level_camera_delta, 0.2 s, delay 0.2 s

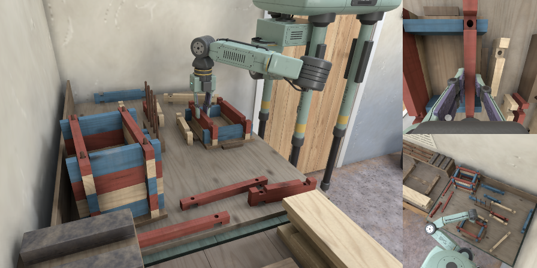R 7 438 993, -1 100 -1, -94 -1 -35, 19. Base. Camera 1340, 1 47 88, 100 -1 0

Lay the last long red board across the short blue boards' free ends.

R500500500500500500510 B500500500
